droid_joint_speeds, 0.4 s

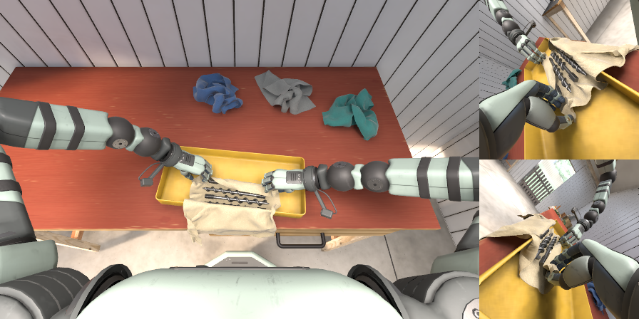R joints 86 58 46 119 -3 -10 -129, 353 -88 886, 11 37 -92, 8 92 38, 11, tips 12 24 104, 18 47 106, 3 48 105, -11 48 102. L joints 105 40 35 110 11 -15 -117, 394 128 873, 1 -1 -100, 6 100 -1, 26, tips 12 -20 104, 17 -59 105, 4 -59 105, -10 -59 102. Torso joints 802. Base. Head 0 62. Camera 118 0 1515, 47 0 -88, 0 -100 0

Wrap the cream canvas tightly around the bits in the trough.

[0.00, 0.00, 0.00, 0.00, 0.00, -0.01, 0.00, 0.91, 0.000, 0.000, 0.000, 0.001, 0.007, 0.000, 0.000, -0.017, 0.002, 0.000, -0.017, 0.000, 0.00, 0.00, 0.00, 0.00, 0.00, 0.00, 0.00, 0.68, 0.000, 0.000, 0.000, 0.000, 0.000, 0.000, 0.000, 0.000, 0.000, 0.000, 0.000, 0.000, 0.000, 0.000, 0.000, 0.000, 0.00, 0.00]
